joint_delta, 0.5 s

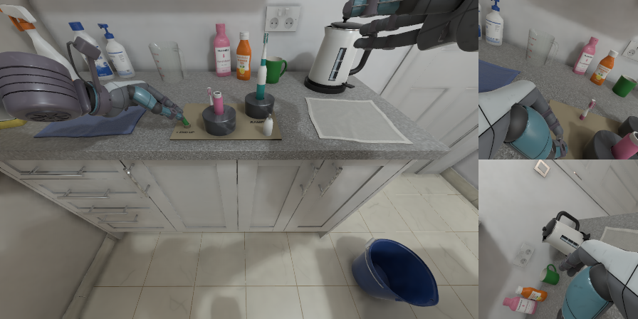R joints 85 56 -11 143 -129 87 -37, 649 -215 264, 65 74 -17, 67 -66 -33, 119, tips 21 -14 152, 30 130 154, 6 130 155. L joints 0 109 35 134 52 -33 125, 675 195 59, 23 -73 -65, -93 -36 7, 0, tips 21 -43 153, 24 -72 155, 8 -53 89. Torso joints 269. Base. Camera 260 3 307, 68 1 -73, 2 -100 0

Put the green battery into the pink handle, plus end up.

R501499499500500501500500t500500500 L539623502504550386471501t501489497i502511497m500500492
